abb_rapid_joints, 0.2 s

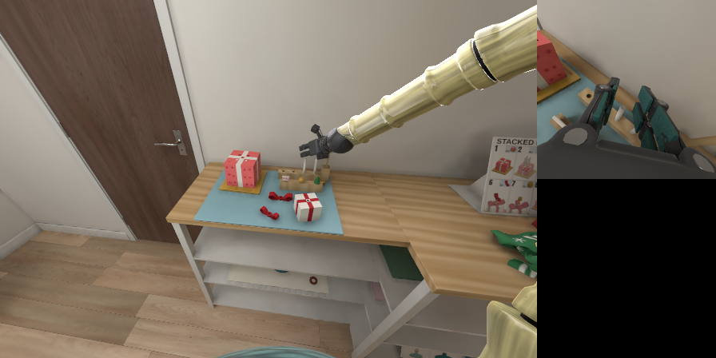R joints 152 27 9 115 12 16 137, 846 -283 172, 81 16 -56, 19 -98 0, 34. Torso joints 577. Camera 137 -13 542, 81 -11 -58, -13 -99 0
MoveAbsJ [151.8,27.3,8.5,114.9,11.8,15.5,136.8], vmax, fine, tool0;
g_MoveTo 34.4;
Set_torso [577.3];

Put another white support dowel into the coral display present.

MoveAbsJ [151.7,27.5,8.5,115.0,11.7,15.7,136.7], vmax, fine, tool0;
